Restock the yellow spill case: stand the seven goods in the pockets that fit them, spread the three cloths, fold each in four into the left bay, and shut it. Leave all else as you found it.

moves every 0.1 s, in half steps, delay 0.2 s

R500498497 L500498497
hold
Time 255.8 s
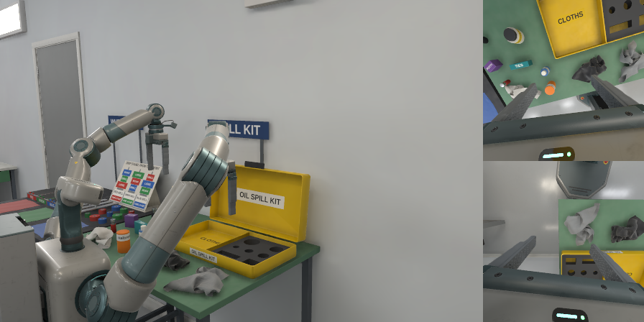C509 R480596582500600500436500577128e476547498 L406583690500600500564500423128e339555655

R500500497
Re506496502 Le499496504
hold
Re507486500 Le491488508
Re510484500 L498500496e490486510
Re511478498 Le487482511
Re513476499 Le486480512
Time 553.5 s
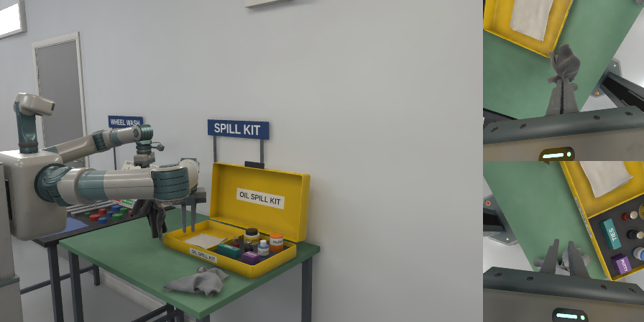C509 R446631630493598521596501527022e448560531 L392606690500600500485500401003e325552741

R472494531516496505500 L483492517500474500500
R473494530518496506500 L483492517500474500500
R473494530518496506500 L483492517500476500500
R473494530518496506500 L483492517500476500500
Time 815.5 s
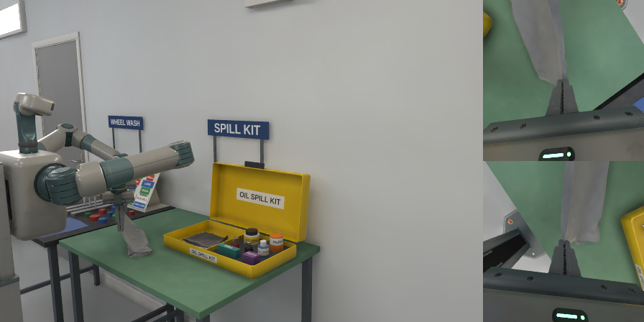C509 R366643674500600500598500521002e438554637 L351642738501600500402501479002e274544759

R539392558502480497500 L499392542502480497500e468456486
R541394562504480495500 L498392543502478497500e471458486
R543394564502480494500 L500392544504478495500e473460485
R543394564502480494500 L500392544504478495500e478464486
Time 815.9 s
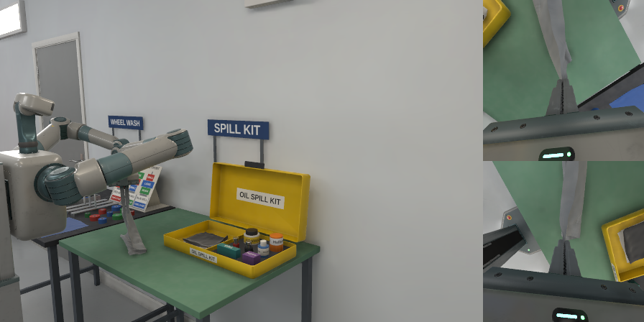C509 R371625683502600501595498531002e438543634 L351625744502600501405502469002e268536757

R541394565502478494500 L498394546502480497500e482464484
R541394565504478495500 L498396546502480497500e487464483
R543396566504478495500 L501396546502480497500e492464484
R547404567504480495500 L506404546504478495500e499468484
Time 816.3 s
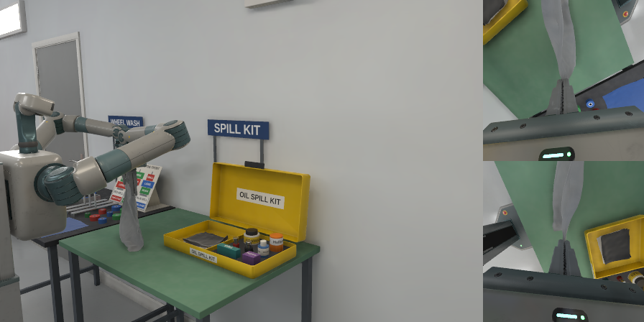C509 R378608694504600502591496542002e435535633 L351607752504600503409505458002e263529755

R552416571505480494500 L510414550505478494500e505472486
R557434574505480494500 L516432552505480494500
R562448578506480492500 L524448555505480494500
R567466581506482492500 L532466558506482495500
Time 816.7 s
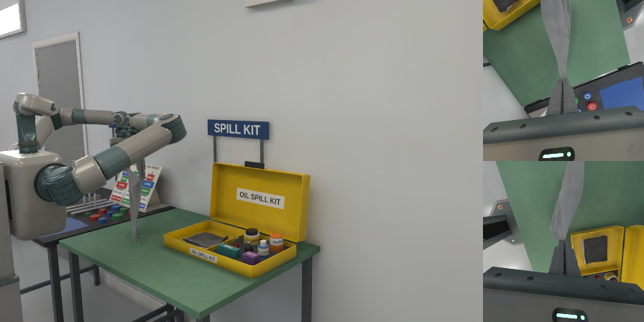C509 R386592705506600504585493552002e431529634 L352591760507600504415508448002e262523752

R572480585509482492500 L541478560508482493500
R576490589509482492500 L544486562509482492500e544498498
R578494590509482492500 L547490562509482492500
R578496590510482490500 L547494562509482492500
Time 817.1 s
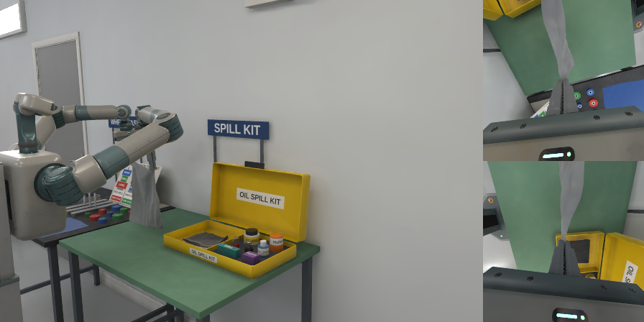C509 R396585719509599507578489561002e428529638 L356585770509599507422512439002e266522751

R575496587510482490500 L544494562509482492500
R569496578507484490500 L540496557508484493500
R559498568506486492500 L536494549508486493500
R545498550506490492500 L527496535506490495500
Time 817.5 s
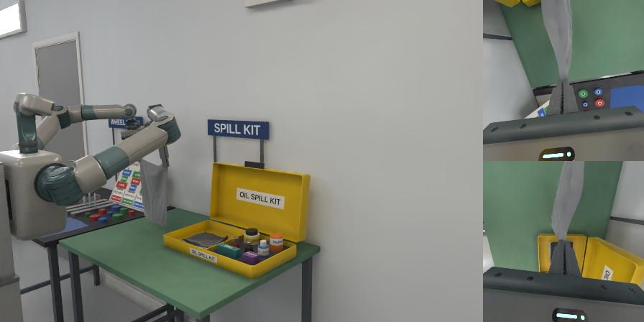C509 R409584734512599512571483568002e424532645 L364584781512598512429517432002e273522751

R531498533 L519496521505492496500
R517498515505496496500
L504496501
R503498500
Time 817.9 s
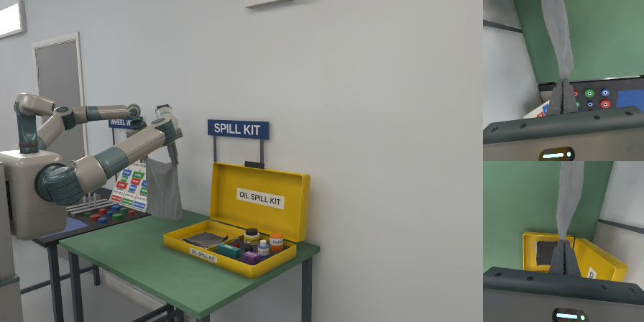C509 R417584744515598515566479572002e420534650 L369584788514598516434522428002e278523751

hold
hold
hold
hold
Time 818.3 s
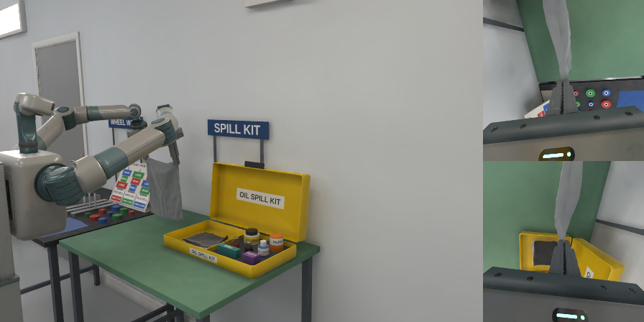C509 R418584745515597517565477572002e419534650 L370583789515597517435522428002e278524751

hold
hold
hold
hold
